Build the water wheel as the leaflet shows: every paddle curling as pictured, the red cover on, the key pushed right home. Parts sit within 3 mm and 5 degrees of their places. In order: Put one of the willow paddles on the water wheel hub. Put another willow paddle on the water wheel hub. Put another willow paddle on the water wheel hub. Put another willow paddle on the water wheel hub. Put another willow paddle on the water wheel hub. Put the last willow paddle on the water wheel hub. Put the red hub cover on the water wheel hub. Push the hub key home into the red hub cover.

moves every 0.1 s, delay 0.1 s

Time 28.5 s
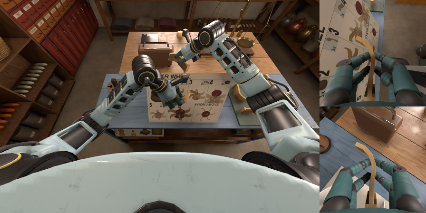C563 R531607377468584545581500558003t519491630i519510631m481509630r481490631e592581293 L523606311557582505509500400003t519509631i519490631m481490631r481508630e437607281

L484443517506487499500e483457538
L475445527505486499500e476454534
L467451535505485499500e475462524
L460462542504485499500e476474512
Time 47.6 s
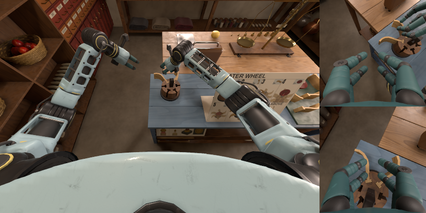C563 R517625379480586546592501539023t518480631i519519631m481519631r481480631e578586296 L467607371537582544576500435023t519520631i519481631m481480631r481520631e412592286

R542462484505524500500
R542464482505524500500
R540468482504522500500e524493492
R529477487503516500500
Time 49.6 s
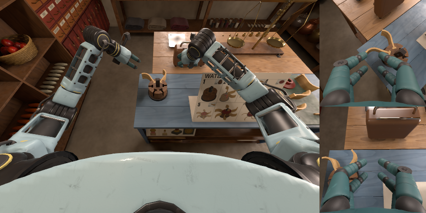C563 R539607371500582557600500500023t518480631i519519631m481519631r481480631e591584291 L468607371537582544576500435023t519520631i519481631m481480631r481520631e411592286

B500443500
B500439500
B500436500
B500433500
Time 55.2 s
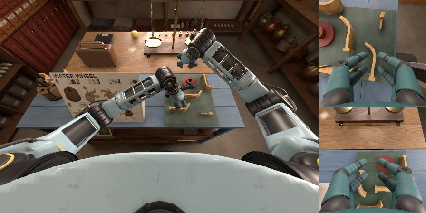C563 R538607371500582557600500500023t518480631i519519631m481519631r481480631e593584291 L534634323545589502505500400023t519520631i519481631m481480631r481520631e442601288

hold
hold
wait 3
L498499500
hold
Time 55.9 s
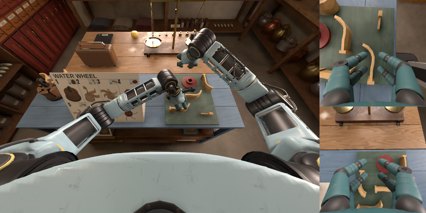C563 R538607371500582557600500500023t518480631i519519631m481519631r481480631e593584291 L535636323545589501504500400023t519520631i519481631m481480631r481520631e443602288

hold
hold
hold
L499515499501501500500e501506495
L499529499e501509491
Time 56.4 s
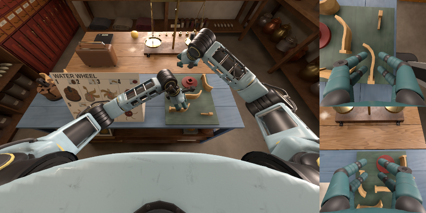C563 R538607371500582557600500500023t518480631i519519631m481519631r481480631e593584291 L534636323545589501504500400023t519520631i519481631m481480631r481520631e443601288

L500538498
L500537498
L499530498
L499523499
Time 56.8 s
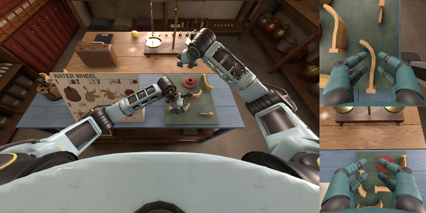C563 R538607371500582557600500500023t518480631i519519631m481519631r481480631e593584291 L535647323545589501503500400023t519520631i519481631m481480631r481520631e443604285

L499513499
L499506499
hold
Lt500495500i500505500m500505500r500496500
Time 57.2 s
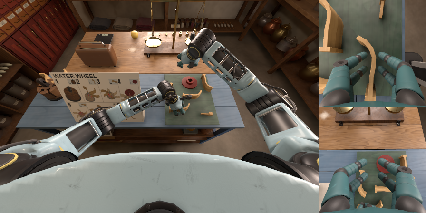C563 R538607371500582557600500500023t518480631i519519631m481519631r481480631e593584291 L535652323545589502503500400023t519520631i519481631m481480631r481520631e443605284

hold
Lt500495500i500505500m500505500r500496500
Lt500495500i500505500m500505500r500496500
Lt500495500i500505500m500505500r500496500
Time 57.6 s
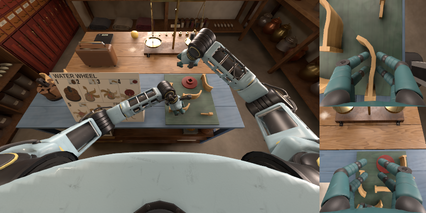C563 R538607371500582557600500500023t518480631i519519631m481519631r481480631e593584291 L534652323545589502503500400013t519514631i519486631m481485631r481516631e443605284

Lt500495500i500505500m500505500r500496500
Lt499500500i500501500m500501500r500496500
Lt500501499r500496500
Lt500498499i500503499m500502499r500499500
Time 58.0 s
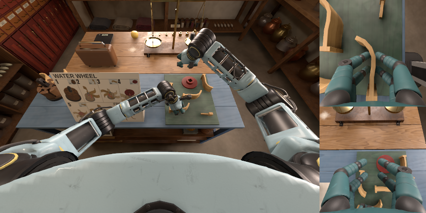C563 R538607371500582557600500500023t518480631i519519631m481519631r481480631e593584291 L534652323545589502503501400009t518512632i519488632m481488632r481512631e443605284

Lt500488495i500516493m500516493r500488494
Lt500480491i500528484m500528484r500476486
Lt500476487i500535477m500535477r500468479
hold
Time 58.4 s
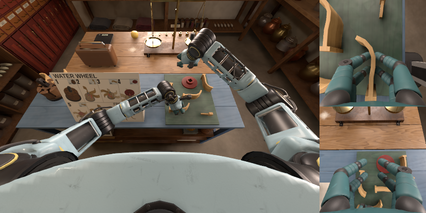C563 R538607371500582557600500500023t518480631i519519631m481519631r481480631e593584291 L534652323545589502503501400004t519510631i519490631m481490631r481510630e443605284

hold
R511505500 L500484499i500533478m500533478
R525511502500501500500 L499468499500500499500
R540519503 L495450495500499495500e488496504
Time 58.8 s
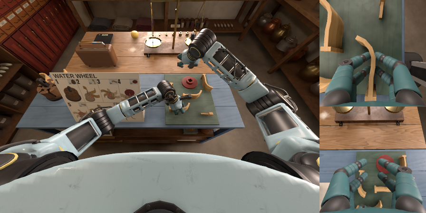C563 R540607371500582557600500500023t518480631i519519631m481519631r481480631e593584291 L535650323545589502503500400003t519510630i519490631m481491631r481509630e443605284

R550523504500502500500 L489442490500498490500e478500499
R555527504 L481439482500498485500e466505489
R557529504501502500500 L474441476500497481500e457508482
R556531505501502500500 L470446472500497480500e454508476
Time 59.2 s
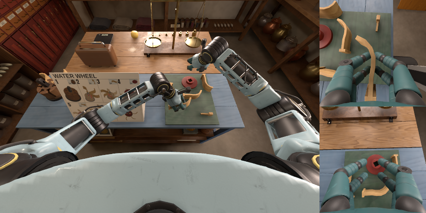C563 R556615373501582557600500498023t518480631i519519631m481519631r481480631e601585284 L531632319555583503505501400003t519510630i519490631m481491631r481509630e437605284

R555533505 L470453473501497482500e457507475
R553535505500502499500 L479467480501498487500
R549536504500502499500
R540535502500502499500
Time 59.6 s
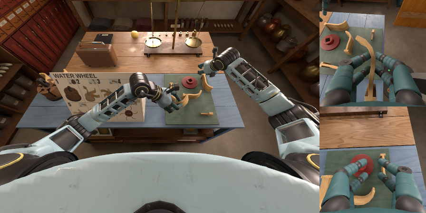C562 R574626375502582557600500496023t518480631i519519631m481519631r481480631e609586277 L523617312569572507509501400003t519510630i519490631m481491631r481509630e423607277

R528531501 L499498498
R516521500501501500500
hold
hold
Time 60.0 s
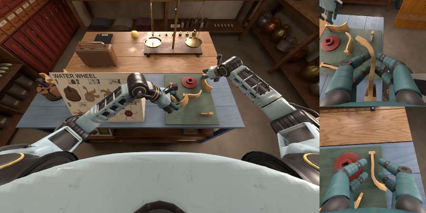C563 R583636376503582557600500495023t518480631i519519631m481519631r481480631e610587273 L523616311570571506508500400003t519510630i519490631m481491631r481509630e421607275

R499500499
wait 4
R498499499
R497499499
hold
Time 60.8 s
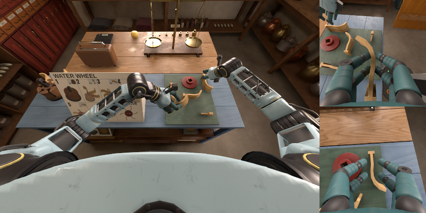C563 R583637376503582558600500494023t518480631i519519631m481519631r481480631e610587273 L523616311570571506508500400003t519510630i519490631m481491631r481509630e421607276

hold
hold
hold
R500513499
R500527499499501500500e494506502
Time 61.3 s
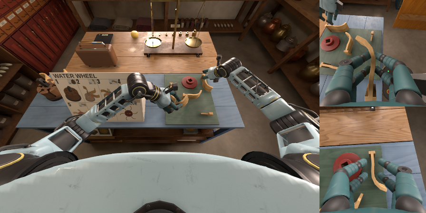C563 R583637376503582558600500494023t518480631i519519631m481519631r481480631e610588273 L523616311570571506508500400003t519510630i519490631m481491631r481509630e421607275

R500537498
R499536498
R499530498
R500522498
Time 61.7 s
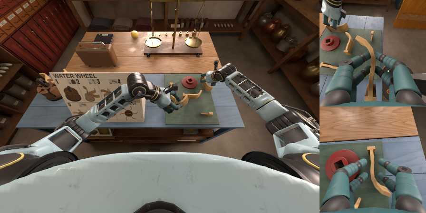C563 R583647376503582557600500493023t518480631i519519631m481519631r481480631e608590273 L523616311570571506508500400003t519510630i519490631m481491631r481509630e421607275

R500513499
hold
R499501499
Rt500504500i500495500m500495500r500505500
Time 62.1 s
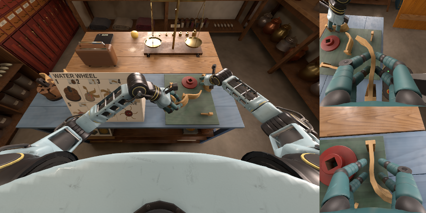C563 R583653376503582557600500493023t518480631i519519631m481519631r481480631e606592273 L523616311570571506508500400003t519510630i519490631m481491631r481509630e421607276

hold
Rt500504500i500495500m500495500r500505500
Rt500504500i500495500m500495500r500505500
Rt500504500i500495500m500495500r500505500
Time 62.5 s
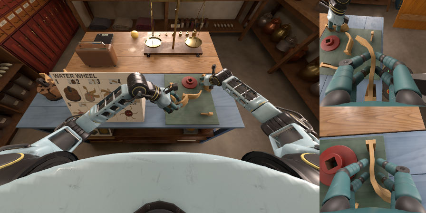C563 R583653376504582557600500493015t518484631i519515631m481515631r481485631e606592273 L523616311570571506508500400003t519510630i519490631m481491631r481509630e421607276

Rt500504500i500495500m500495500r500505500
Rt500504500i500495500m500495500r500505500
Rt500501500i500499499m500499499r500501499
Rt500508496i500486493m500486493r500514493
Rt500516491i500473484m500474484r500527484
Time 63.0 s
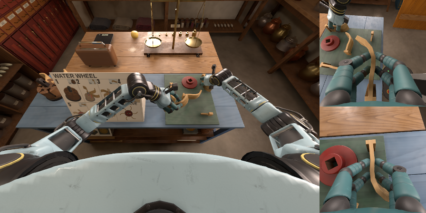C562 R583653376504582557600500493006t518488631i519511632m481511631r481489631e606592273 L523616311570571506508500400003t519510630i519490631m481491631r481509630e421607276

Rt500522487i500466477m500466477r500534477
Rt500521488m500467478r500533478
Rt500520489
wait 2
R499483499
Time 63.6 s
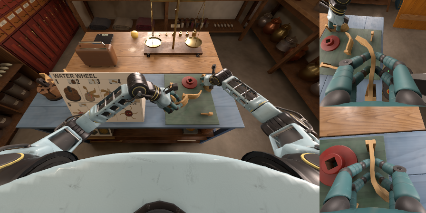C563 R583653376504582557600500493002t518490630i519509630m481509630r481491630e606592273 L523616311570571506508500400003t519510630i519490631m481491631r481509630e421607276

R498467499501499500500
R491449499501496500500 Lm500533477
R482442498500492500500
R470439497500487500500e507481508
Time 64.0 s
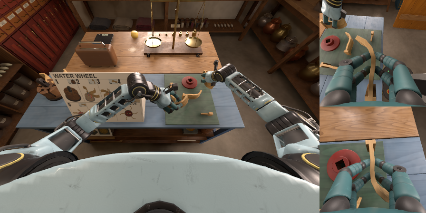C563 R582642376502582557600500496002t518490630i519509630m481509630r481491630e608590273 L523616311570571506508500400003t519510630i519490631m481491631r481509630e421607275

R460440497500484500500
R455442496500483500500
R452443495499482500500
R451443495499482500500
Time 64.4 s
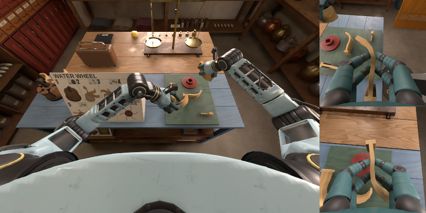C563 R570624375493582557599500512002t518490630i519509630m481509630r481491630e610585276 L523617311570571506508500400003t519510630i519490631m481491631r481509630e421607275

R450444496500482500500
R449444496500482500500
R449445496500482500500
R450445495500482500500e480482528
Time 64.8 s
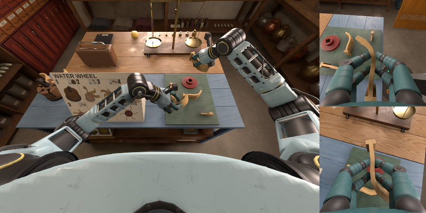C563 R554606374482582554595500532002t518490630i519509630m481509630r481491630e606581282 L523617311570571506508500400003t519510630i519490631m481491631r481509630e421607275

R450446495500482501500
R450446495500482501500
R450447495500482501500
R452449496500483500500
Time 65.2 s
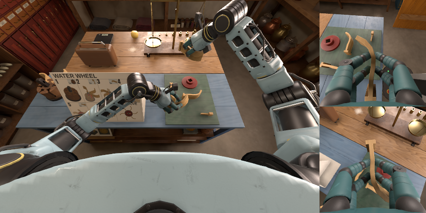C563 R537588373471582550587500550002t518490630i519509630m481509630r481491630e600575291 L523616311570571506508500400003t519510630i519490631m481491631r481509630e421607275

R456454496500484500500
R469468496500489500500
R484482497
hold
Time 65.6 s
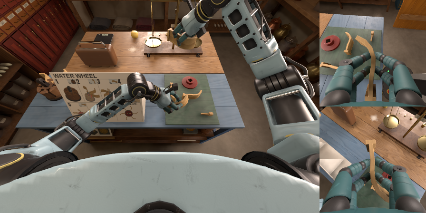C563 R524575372464582544577500563002t518490630i519509630m481509630r481491630e590568299 L523616311570571506508500400003t519510630i519490631m481491631r481509630e422607275

hold
R500499499
hold
B500502500
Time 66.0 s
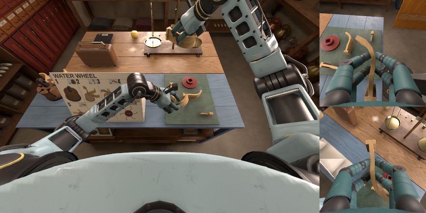C563 R523574371463582544577500564002t518490630i519509630m481509630r481491630e589567300 L523616311570571506508500400003t519510630i519490631m481491631r481509630e421607275

B500507500
B500515500
B500524500
B500533500
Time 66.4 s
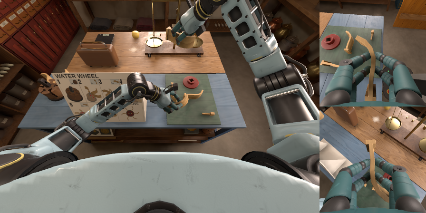C563 R523574371463582544577501564002t518490630i519509630m481509630r481491630e589567300 L522616311570571506508500400003t519510630i519490631m481491631r481509630e421607275

B499540501
B499547501
B500553501
B500559500
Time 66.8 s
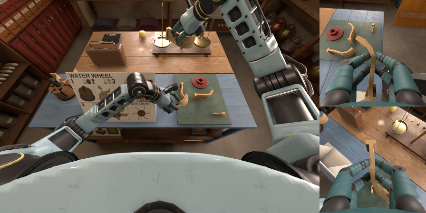C563 R523574371463582544577500564002t518490630i519509630m481509630r481491630e591567300 L522616311570571506508500400003t519510630i519490631m481491631r481509630e424607275

B499564500
B499568500
Lt499478488i501533478m501534476r501469479 B500570501
B500572501
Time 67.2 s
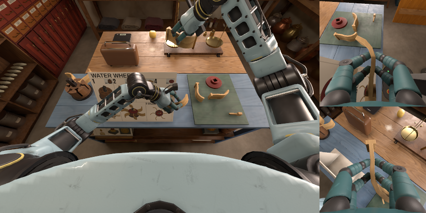C563 R523574371463582544577500564002t518490630i519509630m481509630r481491630e592567300 L522616311570571506508500400003t519510630i519490631m481491631r481509630e425607275

B499573501
B499573501
B499572501
B500569500
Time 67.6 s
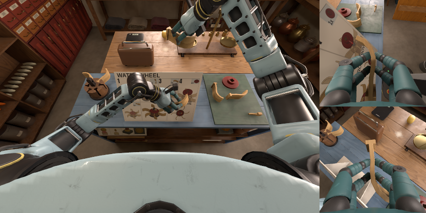C563 R523574371463582544577500564002t518490630i519509630m481509630r481491630e593567300 L523616311570571506508500400003t519510630i519491631m481491631r481509630e426607275

B500566500
B500562501
B499557501
B499551501
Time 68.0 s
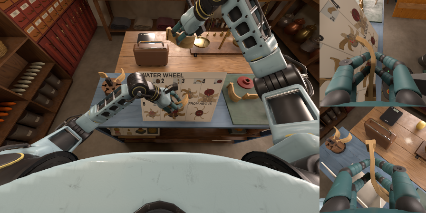C563 R524574371464582544577500564002t518490630i519509630m481509630r481491630e593567299 L523616311570571506508500400003t519510630i519491631m481491631r481509630e425607275

B499544500
B500537500
B500529500
B500521500
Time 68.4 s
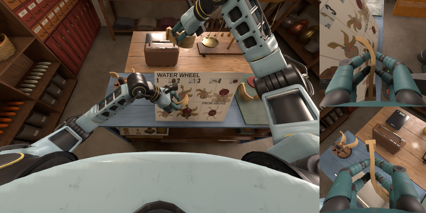C562 R524574372464582544577500564002t518490630i519509630m481509630r481491630e591567300 L523616311571571506508500400003t519510630i519491631m481491631r481509630e424607276

B500513500
hold
hold
hold
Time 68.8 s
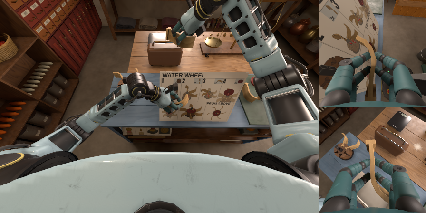C563 R524574371464582544577500564002t518490630i519509630m481509630r481491630e590567300 L523616311570571506508500400003t519510630i519491631m481491631r481509630e422607275

hold
hold
hold
hold
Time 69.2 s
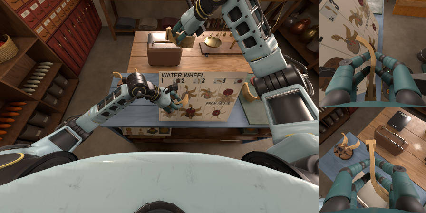C563 R523574371463582544577500564002t518490630i519509630m481509630r481491630e589567300 L523616311570571506508500400003t519510630i519491631m481491631r481509630e422607275

hold
R500491499 L499484500500500501500
R500482498 L498467501500500502500
R500473498t500519490 L495449505500500503500
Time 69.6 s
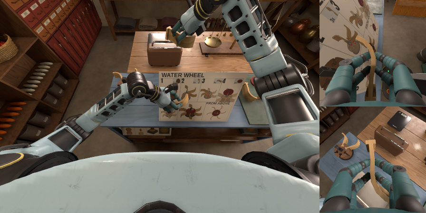C563 R523573372463582544577500564002t518490630i519509630m481509630r481491630e589567300 L522614311570571506508500400003t519510630i519491631m481491631r481509630e422607276

R500471498 L491440508500500504500e513476533
R499477498 L485436515501500505500e512471535
L479438521501500505500e509468534
L473443528500500505500e504466530
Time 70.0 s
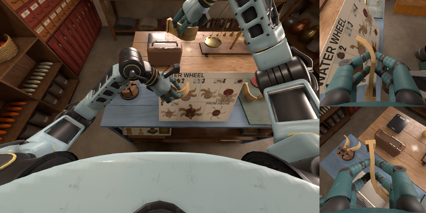C563 R524565371463582544577500564002t518490630i519509630m481509630r481491630e587563301 L519596315567574507509501400003t519510630i519491631m481491631r481509630e425600285

R500498499 L467450534500500505500e499466525
L461460540500500505500e493469519
L457471544500500505500
L454484547500500505500
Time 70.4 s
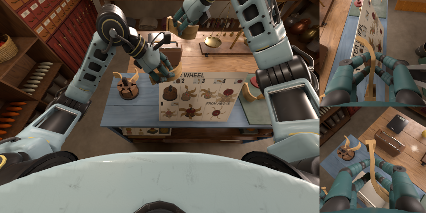C563 R524564371463582544577500564002t518490630i519509630m481509630r481491630e587562301 L508580326562578506508501400003t519510630i519491631m481491631r481509630e425589294

L453496548501500505500e481478505
L454509548501500505500e477481500
L455520546501499505500
L458531543501499505500
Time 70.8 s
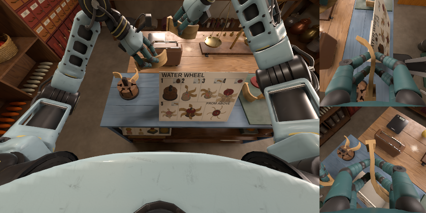C563 R524564371463582544577500564002t518490630i519509630m481509630r481491630e587562301 L494579342558581506508502400003t519510630i519491631m481491631r481509630e420582296

L462540539501499505500
L467549534501499505500
L471555530501499505500
L476560524501499505500
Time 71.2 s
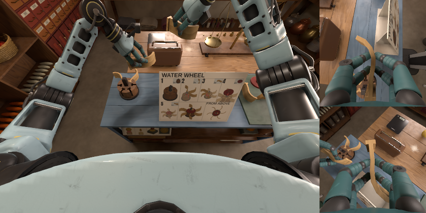C563 R524564371463582544577500564002t518490630i519509630m481509630r481491630e587562301 L481592355554584506508502400003t519510630i519491631m481491631r481509630e415581295

L481564519501500505500
L485566514501500506500
L489566510501500506500
L493558506
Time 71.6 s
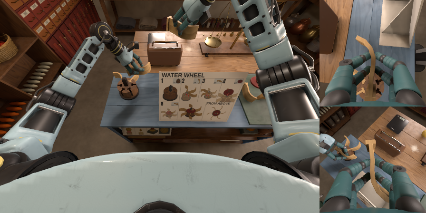C563 R524564371464582544577500564002t518490630i519509630m481509630r481491630e587562301 L475613362550587506508503400003t519510630i519491631m481491631r481509630e415585292

L497549502501499504500e508515495
L499537500
L500528499
L500517499501500502500
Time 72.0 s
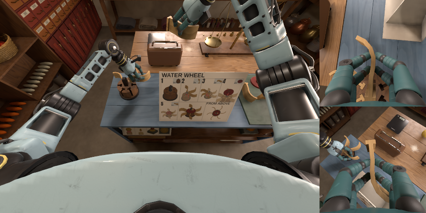C563 R524564371464582544577500564002t518490630i519509630m481509630r481491630e587562301 L473628364546588507508504400003t519510630i519491631m481491631r481509630e416589290

hold
hold
hold
hold
